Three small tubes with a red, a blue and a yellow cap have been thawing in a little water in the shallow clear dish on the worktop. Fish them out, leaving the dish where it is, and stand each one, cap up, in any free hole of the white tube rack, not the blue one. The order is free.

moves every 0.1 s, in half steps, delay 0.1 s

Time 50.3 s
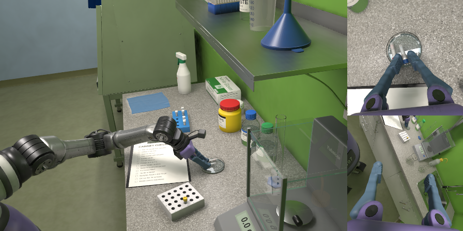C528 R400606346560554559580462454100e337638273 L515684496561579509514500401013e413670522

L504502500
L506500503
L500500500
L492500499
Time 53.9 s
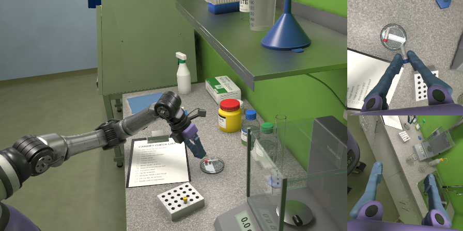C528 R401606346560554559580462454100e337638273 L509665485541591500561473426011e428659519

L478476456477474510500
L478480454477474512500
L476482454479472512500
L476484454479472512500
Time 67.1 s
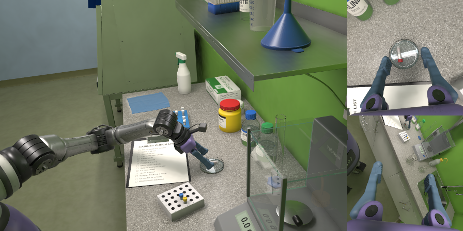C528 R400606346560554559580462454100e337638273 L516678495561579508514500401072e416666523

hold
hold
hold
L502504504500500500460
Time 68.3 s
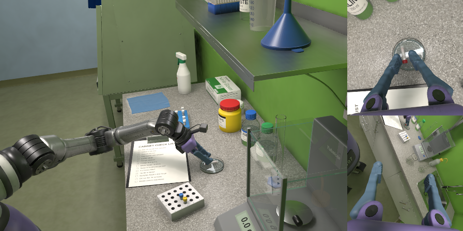C528 R400606346560554559580462454100e337638273 L517681499561579506511500401018e414667523

L504516500
L498512500
L492506499
L498502500
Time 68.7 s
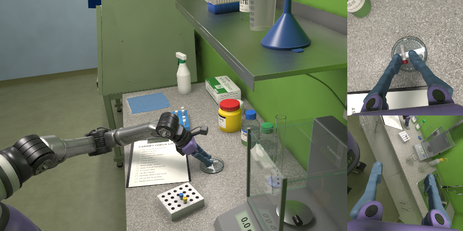C528 R401606346560554559580462454100e337638273 L517683499561579506511500401018e414668523

L506504501
L502504500
L494504499
L496502500
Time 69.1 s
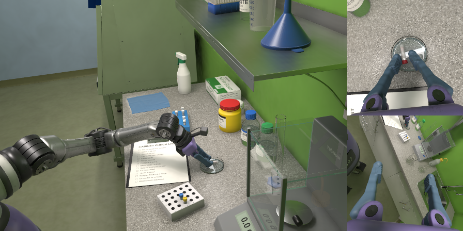C528 R401606346560554559580462454100e337638273 L517684499561579507511500401018e413668523

L502504500
L504504500
L502504500
hold
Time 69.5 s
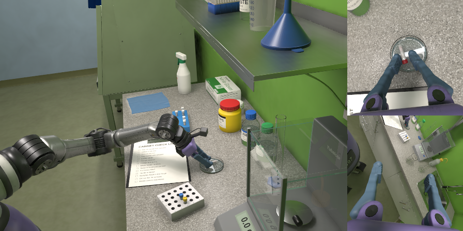C528 R400606346560554559580462454100e337638273 L517685499561579507511500401018e413669523

hold
hold
hold
L500504500500500500491
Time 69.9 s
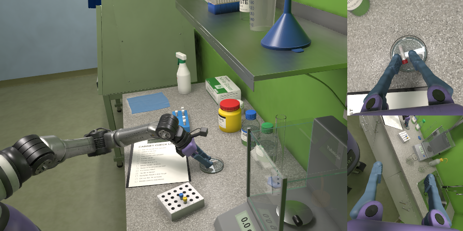C528 R400606346560554559580462454100e337638273 L517685499561579507511500401018e413669523

L500504500500500500491
L500504500500500500491
hold
hold
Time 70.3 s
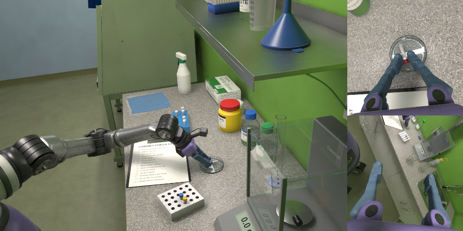C528 R400606346560554559580462454100e337638273 L517685499562578507511500401012e413669523

hold
L500502500500500502496
L500502500500500502509
L500502500500500500490
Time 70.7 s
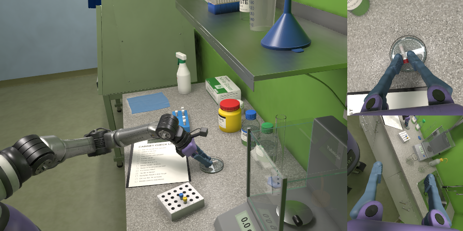C528 R400606346560554559580462454100e337638273 L517685499561579507511500401011e413669523

hold
hold
L500502500500500500509
L500502500500500500490
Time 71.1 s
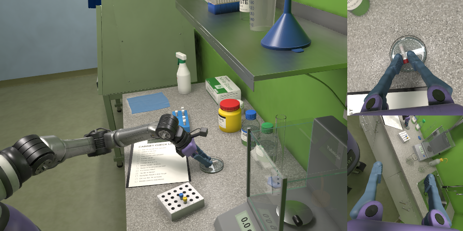C528 R400606346560554559580462454100e337638273 L517685499561579507511500401011e413669523

L500502500500500500495
L502502500500500500494
L500502500500500502495
hold
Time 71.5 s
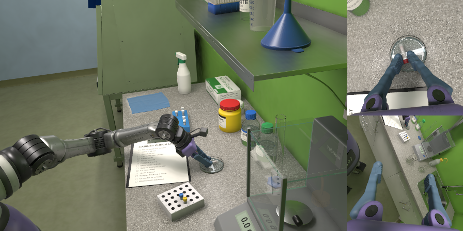C528 R400606346560554559580462454100e337638273 L517685499561579507511500401011e413669523

hold
L500490500494494501500
L500478498487486505500
L496464496483478510500
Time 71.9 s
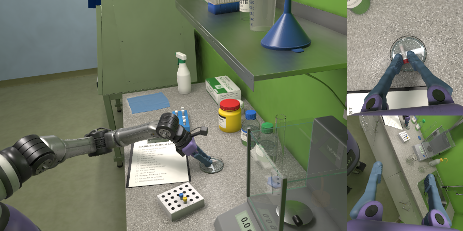C528 R400606346560554559580462454100e337638273 L517683499560580506514497401011e413669522

L493458491481474512500e530472501
L489458485479472512500
L486460481479472512500
L484460474479472512500
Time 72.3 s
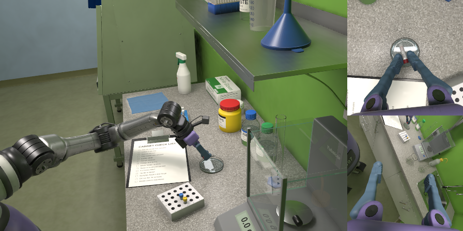C528 R400606346560554559580462454100e337639273 L515675497552586504534484407011e420664522

L483464470479472512500
L479466468479472514500
L477468466479472514500
L475472462479474512500
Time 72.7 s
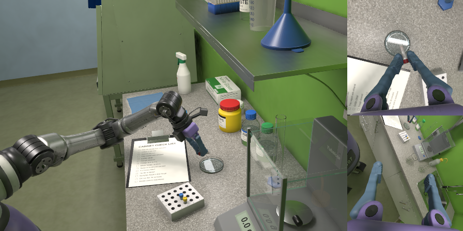C528 R400606346560554559580462454100e337638273 L511667490542591501555475420011e425659521

L474474459477474512500
L474476457477472512500
L472478455479472512500
L472482455479472512500
